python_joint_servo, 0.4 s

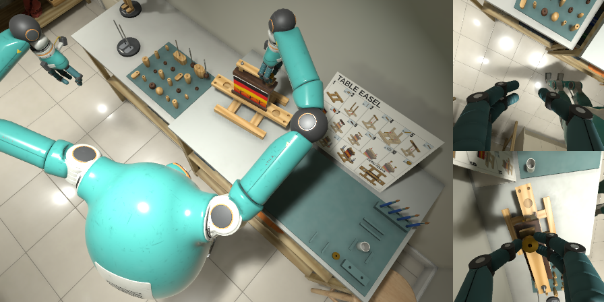R joints 133 59 -93 67 -66 98 63, 592 -220 287, 0 0 -100, -89 46 -1, 18, tips 0 -18 145, 12 16 146, -12 18 146. L joints 81 121 -36 110 -59 104 -67, 341 441 302, 0 0 -100, 0 -100 0, 30, tips 0 25 146, 12 -23 147, -12 -23 147. Torso joints 417. Base. Camera -25 -278 1102, 33 13 -93, 32 -95 -2
right.servo_j([2.316, 1.032, -1.615, 1.162, -1.160, 1.712, 1.095])
right.gripper.move(0.018)
right.move_thumb(0.000, -0.018, 0.145)
right.move_index(0.012, 0.016, 0.146)
right.move_middle(-0.012, 0.018, 0.146)
left.servo_j([1.407, 2.110, -0.634, 1.924, -1.028, 1.811, -1.165])
left.gripper.move(0.030)
left.move_thumb(0.000, 0.025, 0.146)
left.move_index(0.012, -0.023, 0.147)
left.move_middle(-0.012, -0.023, 0.147)
torso.move(0.417)
base.move(0.000, 0.000, 0.000)

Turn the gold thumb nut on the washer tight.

right.servo_j([2.386, 1.042, -1.739, 1.181, -1.084, 1.655, 2.037])
right.gripper.move(0.003)
right.move_thumb(0.000, -0.013, 0.144)
right.move_index(0.012, 0.014, 0.145)
right.move_middle(-0.012, 0.013, 0.145)
left.servo_j([1.409, 2.109, -0.629, 1.923, -1.027, 1.815, -1.163])
torso.move(0.416)
